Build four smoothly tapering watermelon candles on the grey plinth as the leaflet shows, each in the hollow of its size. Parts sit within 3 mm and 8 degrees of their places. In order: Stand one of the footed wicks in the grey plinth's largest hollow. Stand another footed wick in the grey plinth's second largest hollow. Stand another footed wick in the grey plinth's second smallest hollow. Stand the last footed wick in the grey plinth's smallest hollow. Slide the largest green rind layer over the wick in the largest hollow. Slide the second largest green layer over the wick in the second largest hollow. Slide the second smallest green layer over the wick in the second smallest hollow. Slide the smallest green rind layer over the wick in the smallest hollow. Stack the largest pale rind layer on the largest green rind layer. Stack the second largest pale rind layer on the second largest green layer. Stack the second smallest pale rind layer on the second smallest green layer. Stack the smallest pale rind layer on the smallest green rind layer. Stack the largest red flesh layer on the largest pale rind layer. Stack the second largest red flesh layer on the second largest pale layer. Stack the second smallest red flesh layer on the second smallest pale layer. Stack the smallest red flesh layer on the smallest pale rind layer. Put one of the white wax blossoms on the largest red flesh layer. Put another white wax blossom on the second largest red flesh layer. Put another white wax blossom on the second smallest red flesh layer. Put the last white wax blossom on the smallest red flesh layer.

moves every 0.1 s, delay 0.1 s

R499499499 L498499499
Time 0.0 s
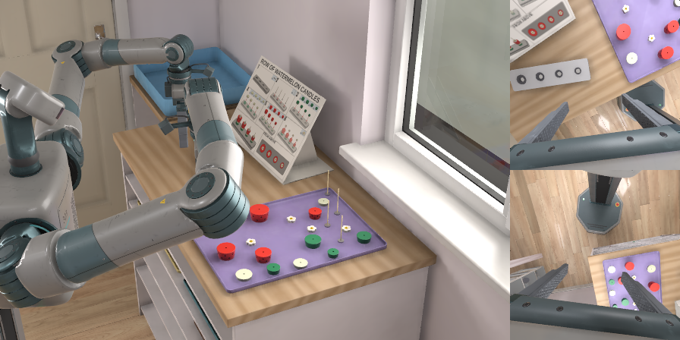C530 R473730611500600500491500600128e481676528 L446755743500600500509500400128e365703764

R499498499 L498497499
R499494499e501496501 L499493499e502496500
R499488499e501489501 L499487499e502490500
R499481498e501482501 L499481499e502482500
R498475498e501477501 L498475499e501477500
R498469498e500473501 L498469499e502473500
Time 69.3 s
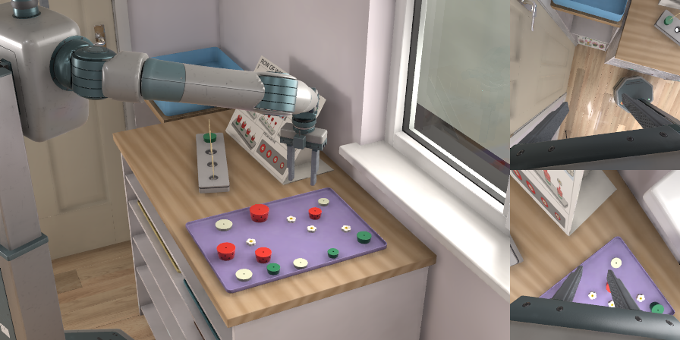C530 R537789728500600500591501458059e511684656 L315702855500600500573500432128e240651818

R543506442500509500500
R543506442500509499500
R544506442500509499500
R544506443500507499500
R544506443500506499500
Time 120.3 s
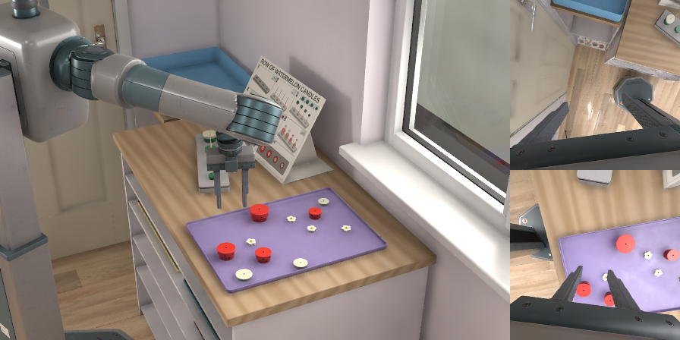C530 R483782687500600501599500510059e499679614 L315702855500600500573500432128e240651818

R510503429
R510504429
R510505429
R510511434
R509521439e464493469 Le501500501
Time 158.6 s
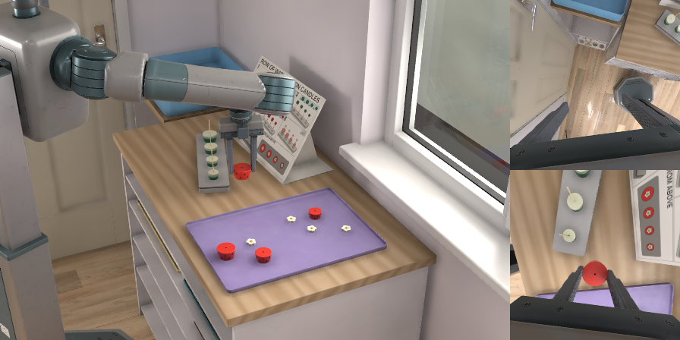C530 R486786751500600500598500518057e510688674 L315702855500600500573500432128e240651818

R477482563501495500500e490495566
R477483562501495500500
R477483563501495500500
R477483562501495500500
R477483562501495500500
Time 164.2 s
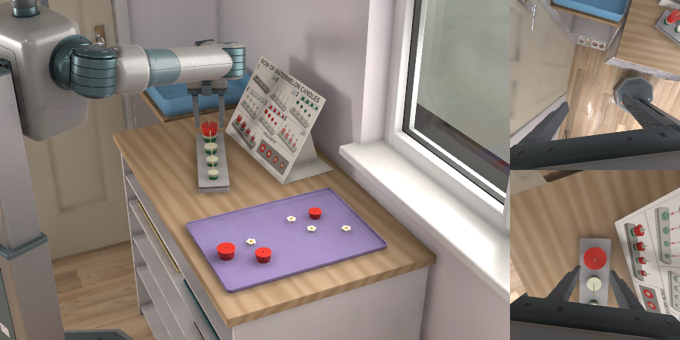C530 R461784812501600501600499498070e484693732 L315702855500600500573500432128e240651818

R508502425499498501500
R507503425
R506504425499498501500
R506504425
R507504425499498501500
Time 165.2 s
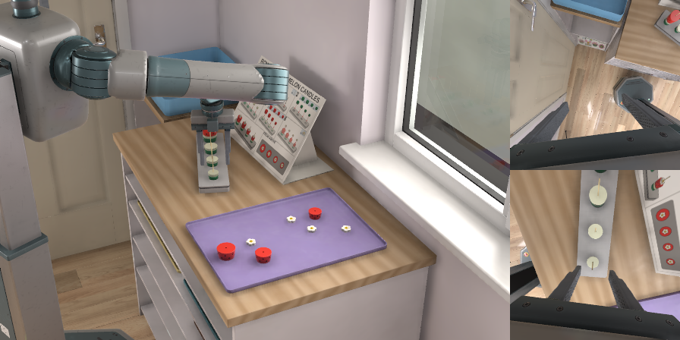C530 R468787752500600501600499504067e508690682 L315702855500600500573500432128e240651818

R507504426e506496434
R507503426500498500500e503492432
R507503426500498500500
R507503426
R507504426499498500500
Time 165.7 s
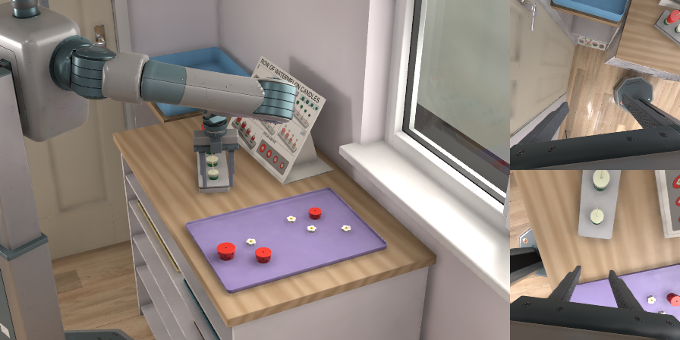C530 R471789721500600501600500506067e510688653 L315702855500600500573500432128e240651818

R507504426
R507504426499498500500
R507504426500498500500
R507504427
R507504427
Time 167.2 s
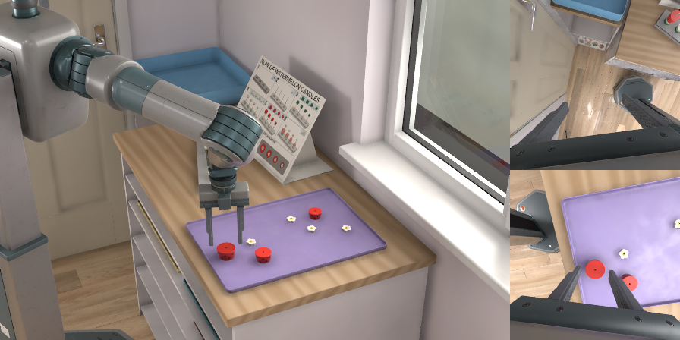C530 R478796664500600500599500510067e488678596 L315702855500600500573500432128e241652818

hold
hold
hold
R499499500
R499499501
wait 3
R500506499
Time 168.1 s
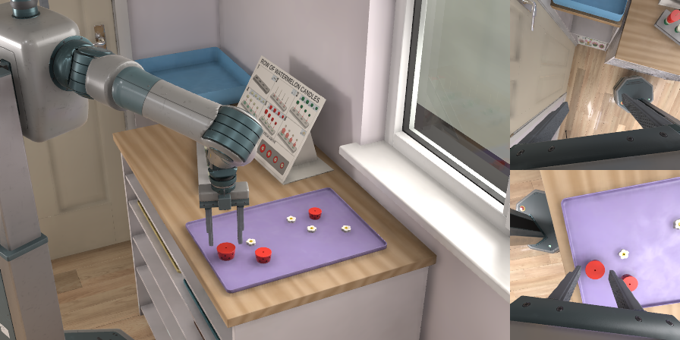C530 R478796665500600500599500510067e488678597 L315702855500600500573500432128e240651818

R500513499
R500518499
R500518499
R499514499
R499510499
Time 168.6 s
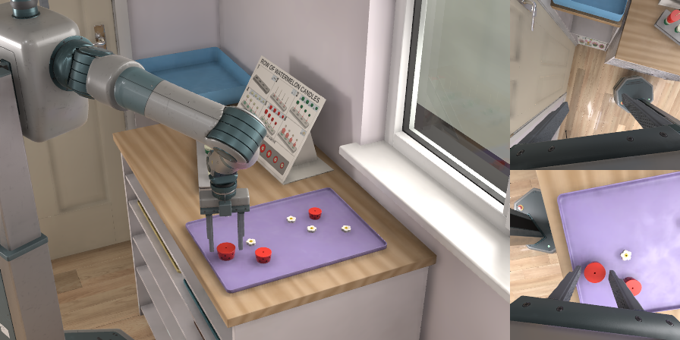C530 R478801665500600500599500510067e490680599 L315702855500600500573500432128e240652818

R499505499
hold
hold
R500500500501500500478
hold
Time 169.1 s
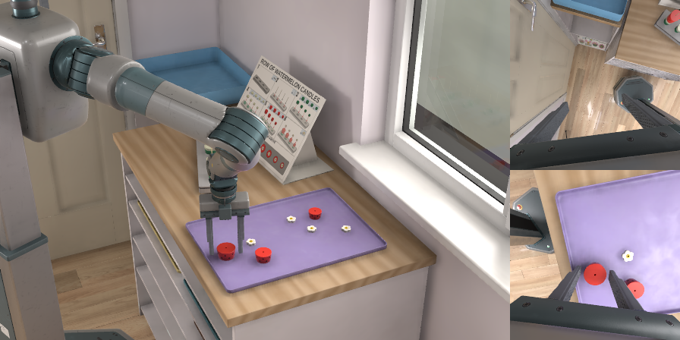C530 R478803665500600500599500510065e491681601 L315702855500600500573500432128e240651818

hold
R500500499500500500500
R500498499
R499490500
R499481505
R497474521
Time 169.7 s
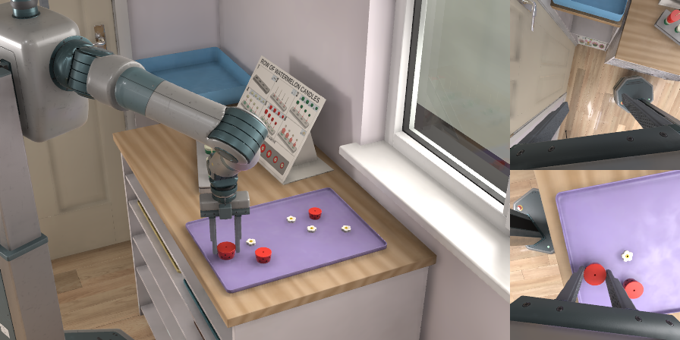C530 R478802665500600501599500510050e491681600 L315702855500600500573500432128e240652818

R495472540500499500500
R494474558500498500500e529508543
R493478566500496500500 Le500497499
R493480570500495500500
R493481570500494500500
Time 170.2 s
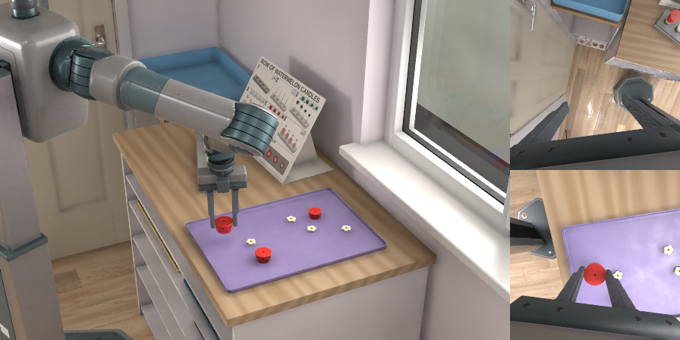C530 R476792684500600501599500513050e497682610 L315702855500600500573500432128e240652818

R492481570500494500500
R492481570500494500500
R492481571500494500500e521501577
R492481571501494500500e516498576
R493481571501494500500e511496577
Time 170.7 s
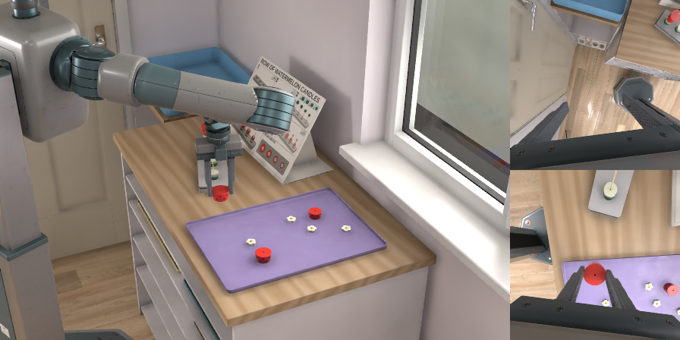C530 R473785713500600500598500521050e508685640 L315702855500600500573500432128e240650818

R493482571501494500500e507495574
R493481571501494500500
R492481570501494500500
R492481570501494500500
R492481570501494500500
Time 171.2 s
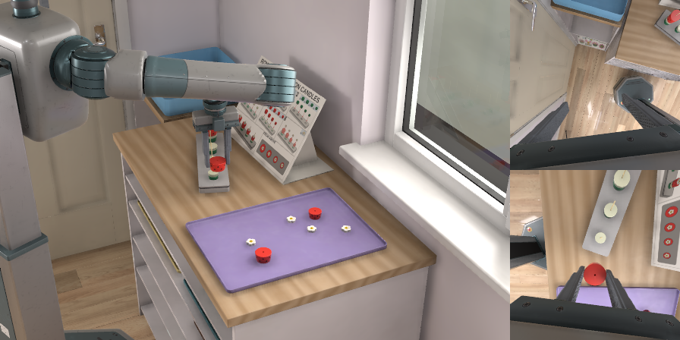C530 R470777743500600500596500529050e511683671 L315702855500600500573500432128e240650818

R493481570501494500500
R493481570501494500500e485489567
R493481571501494499500e482491565
R493482570501495499500e479490564
R493484569501496500500e476495561
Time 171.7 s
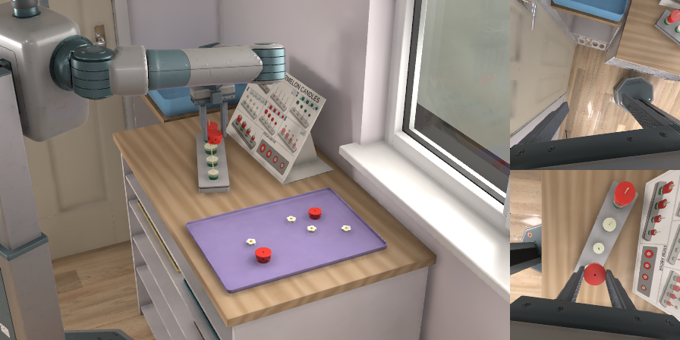C530 R466769776500600500592500538050e504679703 L315702855500600500573500432128e240650818

R494489566e474500557
R495500553
R496511538
R498516520501500499500
R499515509
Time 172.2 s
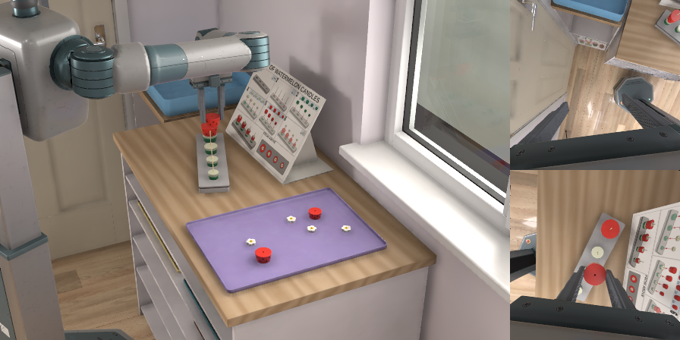C530 R463769797499600500592501540050e496680719 L315702856500600500573500432128e240650818

R500511502
R500507499
hold
R500501499
hold
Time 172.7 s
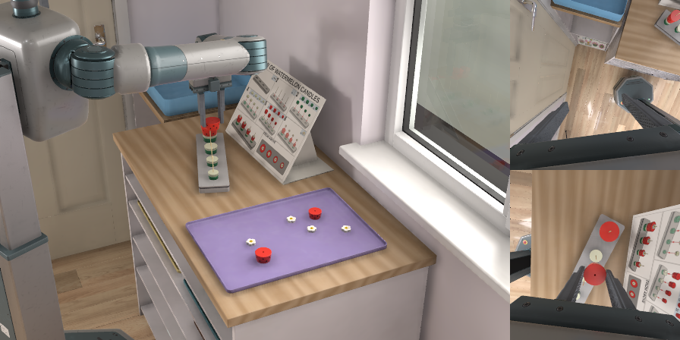C530 R463773798500600501592500540050e494683721 L315702855500600500573500432128e240650818

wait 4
R500498497
hold
hold
hold
R497501505500504500500
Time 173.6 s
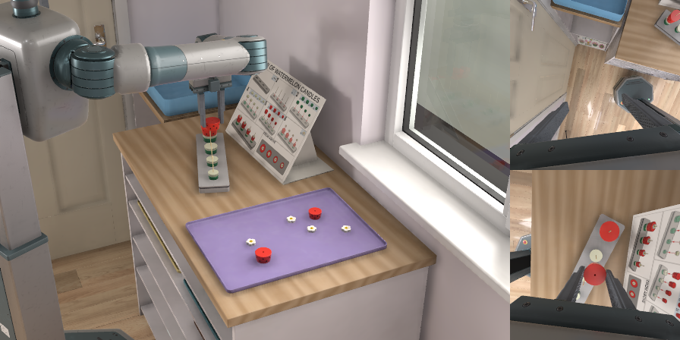C530 R463773798500600501592500540050e494683721 L315702855500600500573500432128e240650818

R495504511500508500500
R493509515500511500500
R493513514500511500500
R495517509
R497521504
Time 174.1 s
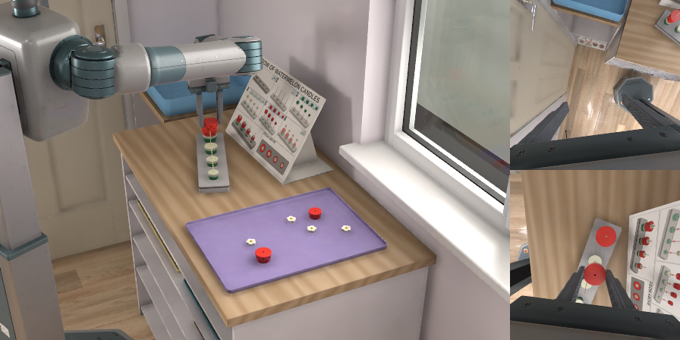C530 R461776803500600500596500529050e491685725 L315702855500600500573500432128e240650818

R500527500
R500531499
R500531498
R500526499
R500518499
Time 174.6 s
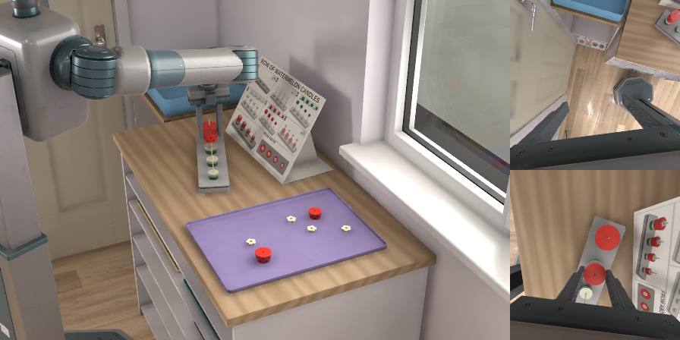C530 R461788804500600500596500528050e488693727 L315702855500600500573500432128e240650818

R500511499
R500505498
hold
hold
hold
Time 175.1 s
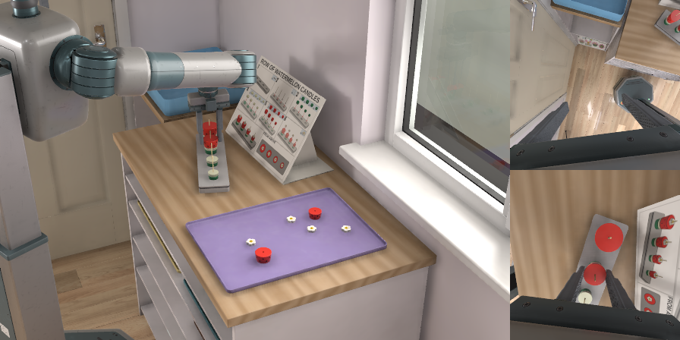C530 R461792804500600500596500528050e487696727 L315702855500600500573500432128e240650818

hold
R500499499500501500514
hold
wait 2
R500494498
R500485498
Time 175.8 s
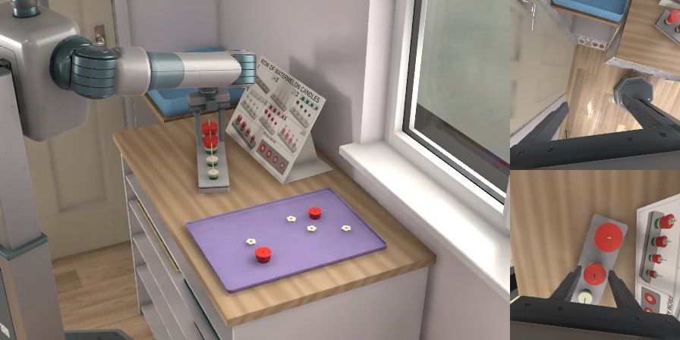C530 R461792804500600500596500527064e487696727 L315702855500600500573500432128e240650818

R501470496
R502455490
R506450477
R510456460500501500500e527470466
R515472445e530478455
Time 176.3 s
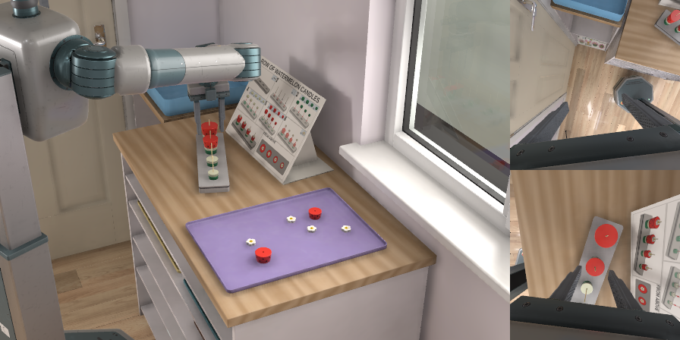C530 R462780801500600501596500527064e491689724 L315702855500600500573500432128e240650818

R518488435500502501500e530488446
R519501430499503501497e527496443
R520508429e524501440
R519511429499503500500e521502438
R519511429499503500500e518502436
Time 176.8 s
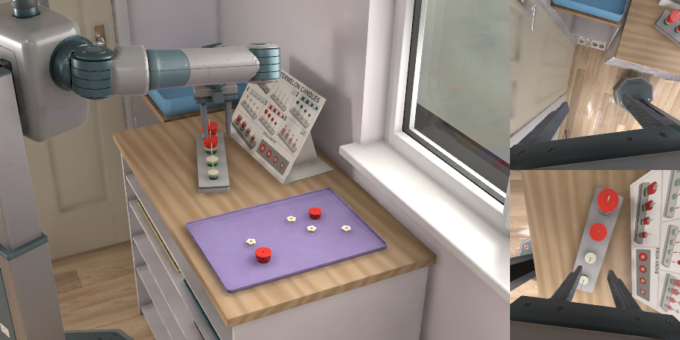C530 R469775777500600501597500524061e504683702 L315702855500600500573500432128e240651818

R519510429500503500500e514501436
R519510429500503500500
R519510429500503501500
R519511429499503501500
R519510430499503500500
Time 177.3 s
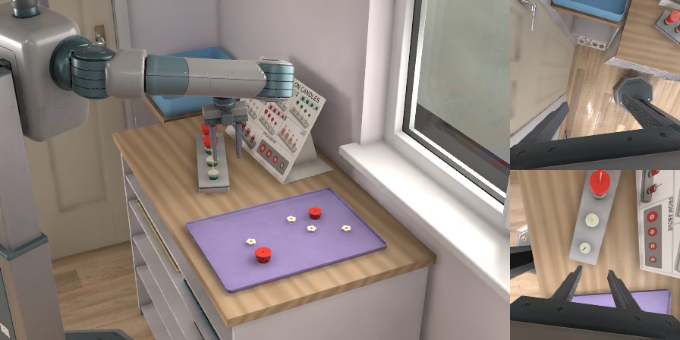C530 R478779748500600501598499520061e511683674 L315702855500600500573500432128e240651818

R519510430499503500500e497497431
R519510430500503500500e493495430
R519510429500503500500
R519510430500503500500
R519510430499503500500
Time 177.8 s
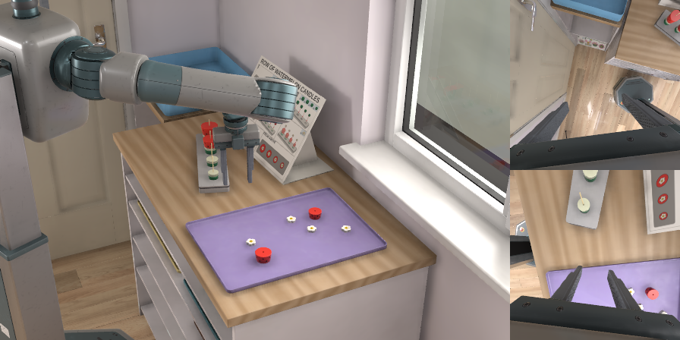C530 R486784720500600501599500516061e509683644 L315702855500600500573500432128e240651818

R519511430499503500500
R519511430499503500500
R519510430500503500500
R519510430
R518510431500502500500
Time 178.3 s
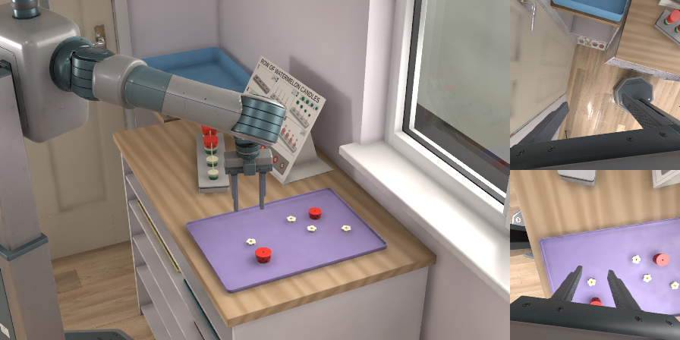C530 R495788691500600501599500512061e500681616 L315702855500600500573500432128e240651818

R518510433
R516510440
R513510452
R509511467
R505511480
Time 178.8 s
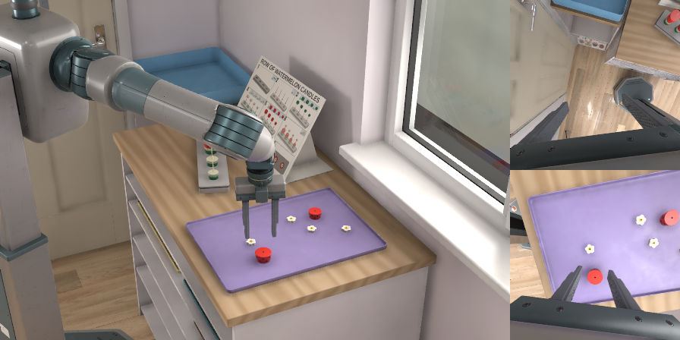C530 R502793665500600501599500510061e488677596 L315702855500600500573500432128e240651818

R502509490
R501507495
R500504498
hold
R499500499
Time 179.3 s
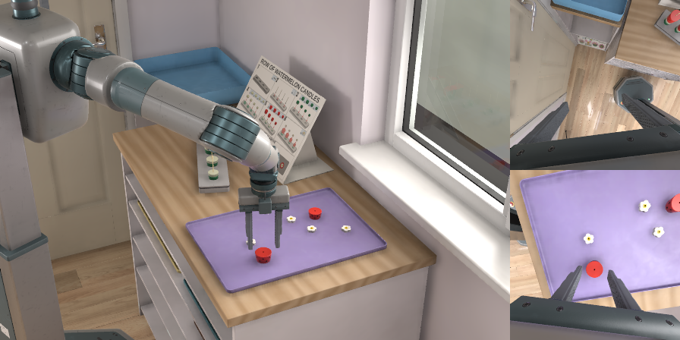C530 R504796660500600500600500510061e487677595 L315702855500600500573500432128e241651818

hold
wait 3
R499500501
hold
hold
hold
